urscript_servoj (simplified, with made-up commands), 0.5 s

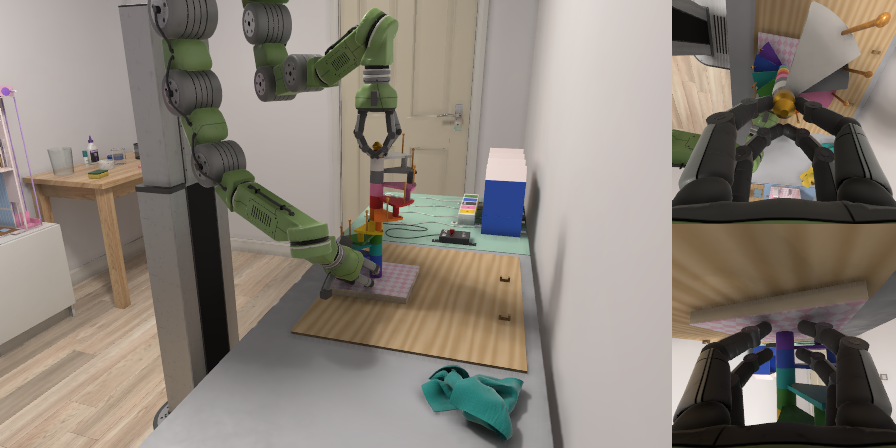R joints 23 1 14 59 85 -105 -164, 467 -146 830, 20 77 -61, -97 26 0, 28, tips 18 -21 146, 18 23 146, -18 22 146, -18 -22 146. L joints -36 13 75 25 60 -148 -76, 487 -98 1122, 1 1 -100, 99 14 1, 18, tips 18 17 147, 18 -17 146, -18 -5 146, -18 5 146. Torso joints 837. Base. Camera 762 -1156 1310, -32 89 -31, 94 33 -1
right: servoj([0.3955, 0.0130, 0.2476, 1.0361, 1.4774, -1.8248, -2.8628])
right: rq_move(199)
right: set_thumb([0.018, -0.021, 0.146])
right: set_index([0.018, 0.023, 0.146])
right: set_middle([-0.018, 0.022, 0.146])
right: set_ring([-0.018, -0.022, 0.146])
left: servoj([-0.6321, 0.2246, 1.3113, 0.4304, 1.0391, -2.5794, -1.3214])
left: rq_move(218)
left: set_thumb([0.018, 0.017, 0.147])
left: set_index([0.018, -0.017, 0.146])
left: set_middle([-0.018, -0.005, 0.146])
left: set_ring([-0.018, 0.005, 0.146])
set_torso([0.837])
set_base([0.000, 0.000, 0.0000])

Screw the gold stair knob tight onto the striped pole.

right: servoj([0.3944, 0.0177, 0.2319, 1.0351, 1.4691, -1.8111, -2.8826])
right: rq_move(198)
right: set_thumb([0.018, -0.022, 0.146])
right: set_index([0.018, 0.022, 0.147])
left: servoj([-0.6380, 0.1312, 1.4039, 0.4438, 1.0814, -2.6226, -2.3878])
left: rq_move(248)
left: set_thumb([0.018, 0.000, 0.140])
left: set_index([0.018, 0.006, 0.136])
left: set_middle([-0.018, 0.019, 0.133])
left: set_ring([-0.018, -0.019, 0.133])
set_base([0.000, 0.000, 0.0003])
